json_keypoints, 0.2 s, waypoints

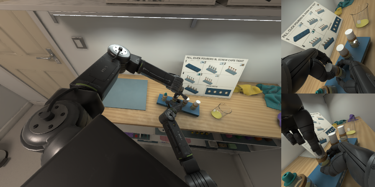R 564 65 907, 73 51 -46, 57 -82 -1, 29, tips 13 17 104, 21 58 105, 5 58 105, -8 36 47, -18 35 42. L 568 69 961, -2 1 -100, -98 19 2, 20, tips 14 -21 104, 20 -54 105, 5 -53 105, -9 -34 53, -18 -33 48. Base. Head 36 52. Camera 115 45 1481, 50 36 -79, 59 -81 0
{"right": {"points": [475.8, 4.1, 961.9, 549.7, 84.9, 907.0, 577.4, 44.6, 906.7], "thumb": [12.9, 16.7, 104.5], "index": [21.2, 58.3, 105.2], "middle": [4.9, 58.2, 105.5], "ring": [-8.2, 36.3, 46.8], "little": [-18.4, 34.8, 42.4]}, "left": {"points": [570.0, 68.2, 1080.8, 548.7, 73.1, 961.1, 587.7, 65.4, 960.5], "thumb": [13.6, -21.1, 104.2], "index": [20.1, -53.5, 105.2], "middle": [4.7, -53.4, 105.0], "ring": [-8.6, -34.0, 53.0], "little": [-17.8, -33.2, 47.8]}, "base": [0.0, 0.0, 0.000], "head": [0.626, 0.910]}

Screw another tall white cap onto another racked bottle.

{"right": {"points": [475.4, 3.4, 961.4, 553.2, 78.9, 907.1, 572.9, 50.7, 907.0], "thumb": [16.1, 46.9, 94.4], "index": [18.2, 43.7, 101.2], "middle": [4.6, 43.2, 99.2], "ring": [-8.3, 36.5, 46.8], "little": [-18.1, 34.9, 42.3]}, "left": {"points": [568.9, 68.9, 1081.7, 558.7, 77.7, 961.8, 577.4, 61.5, 961.6], "thumb": [14.6, -43.1, 97.2], "index": [18.1, -42.5, 101.2], "middle": [4.7, -42.4, 100.0], "ring": [-8.6, -34.0, 51.0], "little": [-16.9, -33.2, 46.6]}, "base": [0.3, -0.7, -0.001]}
